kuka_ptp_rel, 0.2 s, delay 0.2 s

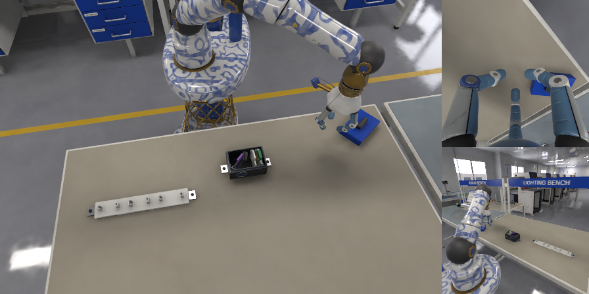R joints -37 47 34 72 -26 69 -43, 374 468 959, 0 -1 -100, -42 91 -1, 38, tips 0 -27 147, 23 14 146, -23 14 146. Torso joints 528. Base. Camera 898 199 1663, -51 -7 -86, -8 100 -4

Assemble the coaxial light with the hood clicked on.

PTP_REL {A1 -5.54, A2 6.09, A3 0.52, A4 -10.27, A5 -2.14, A6 3.79, A7 -6.51}
